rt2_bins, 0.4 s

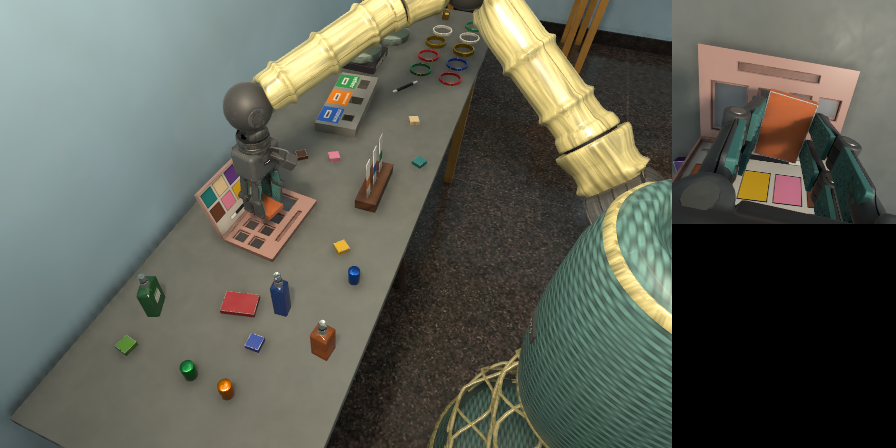R 765 -122 83, 0 0 -100, 29 96 0, 45. Camera 395 515 795, 21 -64 -74, -95 -31 0

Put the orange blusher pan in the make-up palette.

0 127 79 111 128 129 152 162
